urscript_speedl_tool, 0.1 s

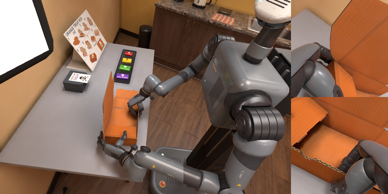R 39 780 581, 16 93 -32, -99 17 -1, 0, tips 17 27 122, 23 40 121, 6 41 120, -12 45 119. L -69 732 420, -7 26 96, 99 -11 11, 96, tips 19 11 121, 28 -99 126, 6 -107 124, -18 -107 121. Base. Camera 804, 9 73 68, 99 -12 0

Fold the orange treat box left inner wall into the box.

speedl(in_tool([0.000, 0.000, 0.000, 0.00, 0.00, 0.00]), a=5) # right
rq_move(255) # right
set_thumb([0.000, 0.000, 0.000]) # right
set_index([0.000, 0.000, 0.000]) # right
set_middle([0.000, 0.000, 0.000]) # right
set_ring([0.000, 0.000, 0.000]) # right
speedl(in_tool([0.000, 0.000, 0.000, 0.00, 0.00, 0.00]), a=5) # left
rq_move(36) # left
set_thumb([0.000, 0.000, 0.000]) # left
set_index([0.001, -0.017, -0.009]) # left
set_middle([0.000, 0.000, 0.000]) # left
set_ring([0.000, 0.000, 0.000]) # left
set_base([0.000, 0.000, 0.00])
